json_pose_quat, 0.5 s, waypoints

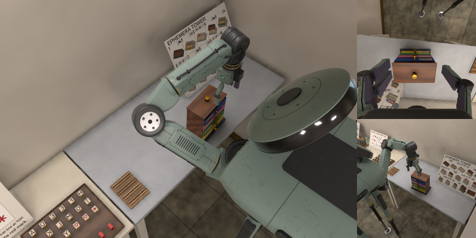R 450 -199 1100, 0 0 -100, -6 100 0, 102. Base. Camera 56 503 2005, 39 -44 -81, -74 -67 0
{"arm": {"position": [0.450, -0.199, 1.100], "rotation": [0.000, -0.032, 0.999, 0.000], "gripper": 0.102}, "base": [0.000, 0.000, 0.000]}

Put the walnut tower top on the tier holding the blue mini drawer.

{"arm": {"position": [0.449, -0.199, 1.101], "gripper": 0.120}}
